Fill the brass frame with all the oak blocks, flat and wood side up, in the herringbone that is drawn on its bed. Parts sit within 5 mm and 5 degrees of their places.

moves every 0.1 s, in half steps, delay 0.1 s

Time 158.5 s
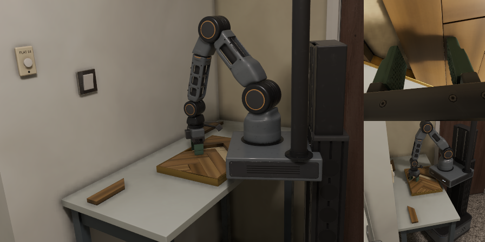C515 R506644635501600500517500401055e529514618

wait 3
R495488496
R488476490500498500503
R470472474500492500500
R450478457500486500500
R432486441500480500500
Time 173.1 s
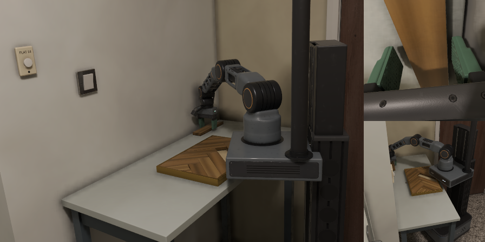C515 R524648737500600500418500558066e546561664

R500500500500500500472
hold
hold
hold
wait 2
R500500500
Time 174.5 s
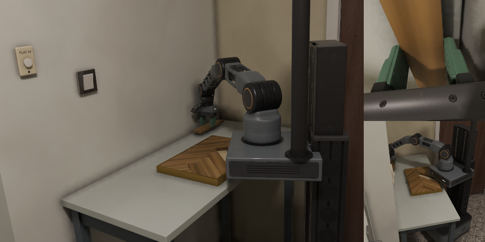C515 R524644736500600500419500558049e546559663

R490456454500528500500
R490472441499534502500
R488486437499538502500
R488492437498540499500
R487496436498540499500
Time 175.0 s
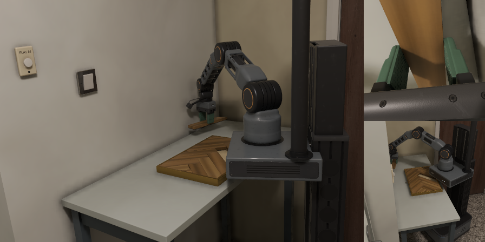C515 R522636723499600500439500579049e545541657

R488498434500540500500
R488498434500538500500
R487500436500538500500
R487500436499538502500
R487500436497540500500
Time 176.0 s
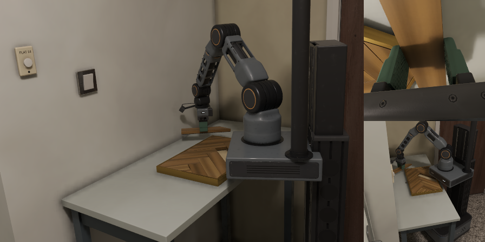C515 R516636689500600500505500600049e542522641

R488498434500540500500
R487500436498540499500
R487500436498538499500
R488500437500538500500
R488498437500540500500
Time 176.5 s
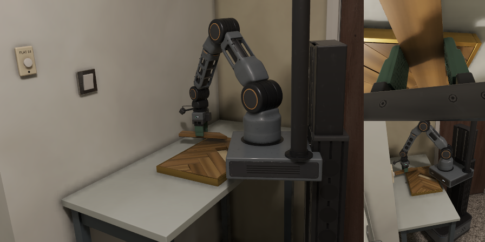C515 R513636672500600500540500592049e540517633

R487498436499540502500
R487500436499538502500
R488500434500538500500
R488498434500540500500
R487498436499540502500
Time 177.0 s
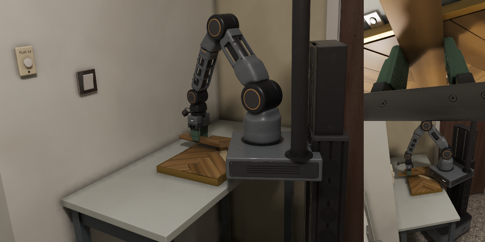C515 R510636655500600500569500572049e538512625

R488500437497540500500
R488500437498540499500
R488500434500540500500
R488500434500538500500
R488500437499538502500
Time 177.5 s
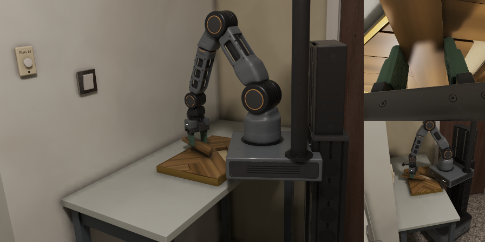C515 R507636639500600500591500543049e535509617

R489502446499534502500
R491504452500530500500
R493506465498522499500
R496508478499514502500
R499508492499506502500
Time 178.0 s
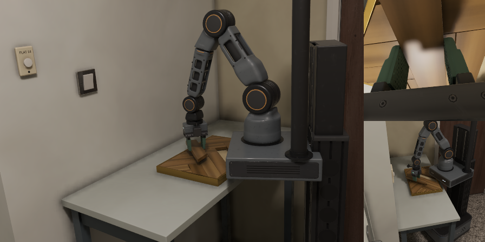C515 R505637626500600499598500518049e533508611

hold
hold
hold
B499500500
B491500500
R500498500 B477500500
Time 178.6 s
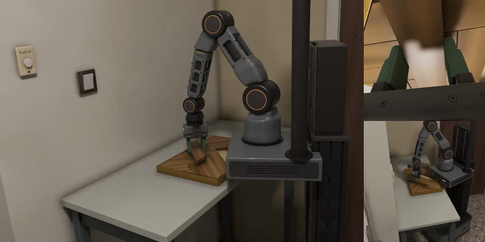C515 R505638626500600499599500516049e532509611

B461500499
B449500499
B445500499
B448500500
B457500500
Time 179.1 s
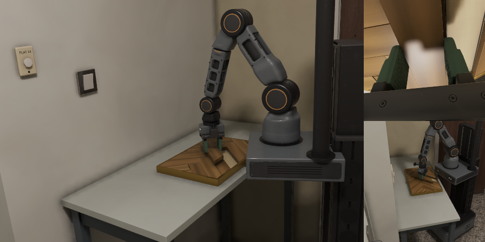C515 R525638622500600499599500516049e552509606

R497500500 B471500500
hold
hold
hold
hold
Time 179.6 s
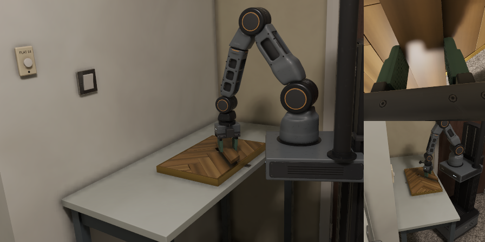C515 R537638619500600499599500516049e564509604

hold
hold
hold
hold
R498504499498500509500
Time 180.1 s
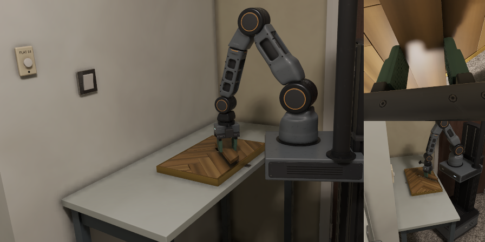C515 R537638619500600499599500516049e564509604

R498508496497500516500
R500508497497500519500
R500508500498500514500
R500510503
R502510501
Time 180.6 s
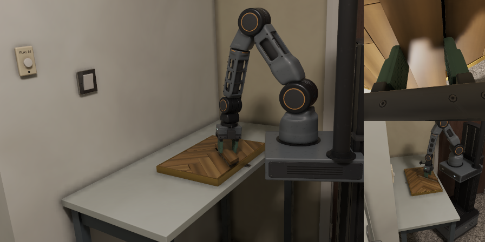C515 R537640619489599497598512516049e565509606

R503506500
R504502501
R504500501500500497500
R500502500501500493500
R497504497502500489500
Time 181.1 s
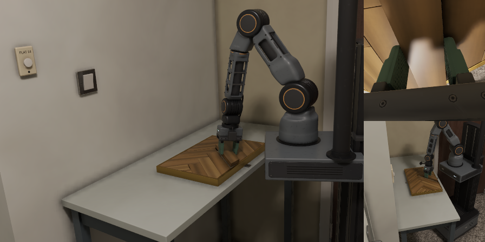C515 R538641619489599497598512516049e564510607

R498506499502500486500
R499504502503500487500
R500504503504500490500
hold
hold
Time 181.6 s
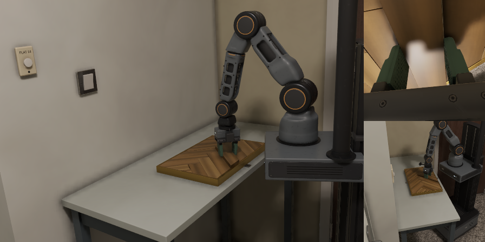C515 R537642619499600499599501516049e560512606

hold
R500504500
R500508500500500500510
R500506500500500500507
hold
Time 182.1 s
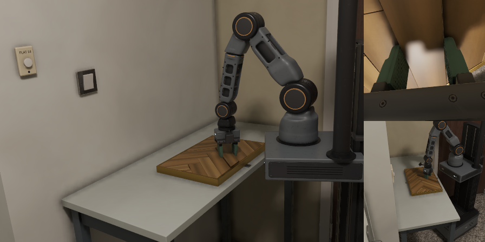C515 R537644619500600500599500516049e559512606

hold
hold
hold
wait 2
R500488500
R500474500500500500539
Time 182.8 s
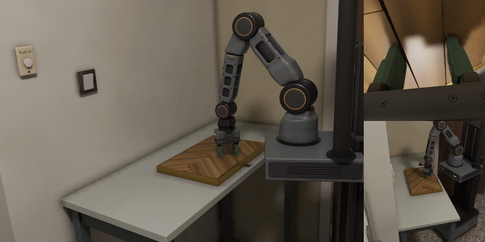C515 R537643619500600500599500516056e559513607

R500458500
R500444500
R500428500
R502420501
R502426501
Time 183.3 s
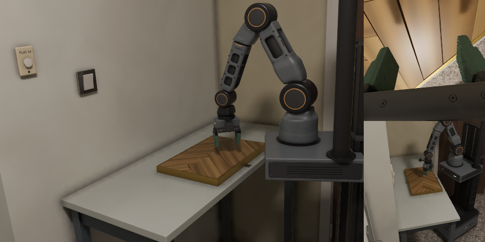C515 R537629619499600500599501516083e570505600

R500438500
R500454500
R500468500
R500484500
hold
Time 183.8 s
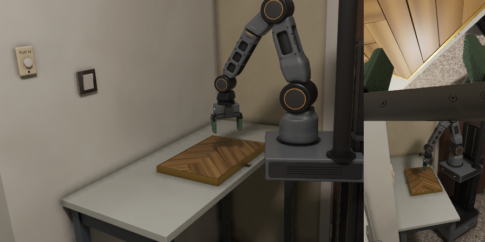C515 R537616619500600499599501516094e582500593

hold
hold
hold
hold
hold
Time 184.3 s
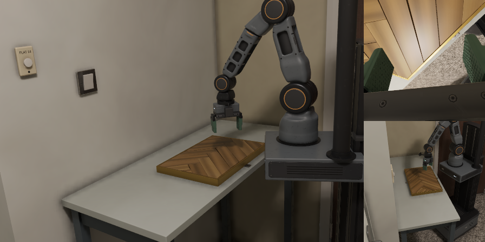C515 R537616619500600499599500516094e583500592

hold
hold
hold
hold
hold
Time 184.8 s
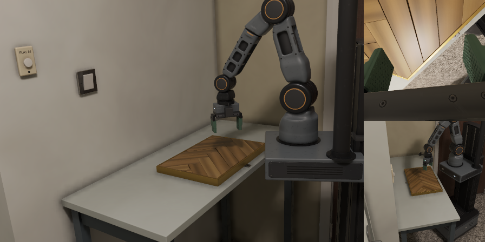C515 R537616619500600499599500516094e583500592

done
